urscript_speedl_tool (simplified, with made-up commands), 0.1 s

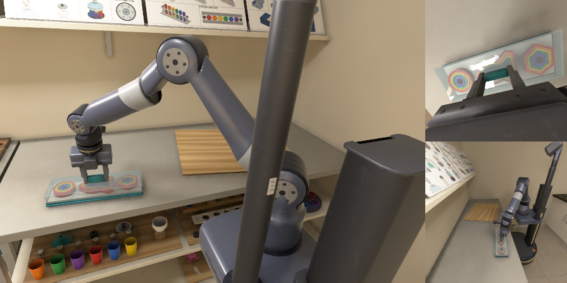R -342 501 712, -6 98 18, 96 0 29, 49. Base. Camera 558, 3 44 90, 100 -7 0

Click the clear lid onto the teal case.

speedl(in_tool([-0.004, 0.001, 0.015, 0.00, 0.00, 0.00]), a=5)
rq_move(160)
set_base([0.000, 0.000, 0.00])
